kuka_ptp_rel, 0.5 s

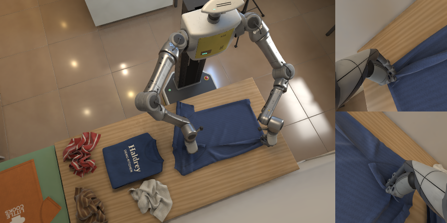R joints 83 62 -124 110 45 -37 93, 593 -293 838, -30 0 -95, 95 -1 -30, 0, tips 17 40 135, 24 54 136, 7 54 136, -11 51 132. L joints 51 34 -57 81 46 -74 52, 715 177 834, -31 0 -95, -95 1 31, 0, tips 17 -41 135, 25 -56 136, 6 -55 137, -11 -52 132. Torso joints 773. Base. Camera 845 -553 2459, -31 11 -94, 34 94 0

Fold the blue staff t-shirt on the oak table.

R: PTP_REL {A1 -0.25, A2 0.05, A3 0.05, A4 0.03, A5 -0.08, A6 0.14, A7 0.02}
R: GRIP(25.2)
R: SET_thumb({thumb_x -4.3, thumb_y -32.5, thumb_z 8.1})
R: SET_index({index_x 3.2, index_y 30.2, index_z 5.6})
R: SET_middle({middle_x 0.1, middle_y 23.1, middle_z 2.6})
R: SET_ring({ring_x 0.0, ring_y 16.7, ring_z -0.2})
L: PTP_REL {A1 -0.15, A2 0.06, A3 -0.01, A4 0.13, A5 -0.09, A6 0.04, A7 0.05}
L: GRIP(25.6)
L: SET_thumb({thumb_x -4.3, thumb_y 32.4, thumb_z 7.8})
L: SET_index({index_x 2.2, index_y -26.6, index_z 4.7})
L: SET_middle({middle_x 0.4, middle_y -25.3, middle_z 3.8})
L: SET_ring({ring_x 0.0, ring_y -16.6, ring_z -0.1})
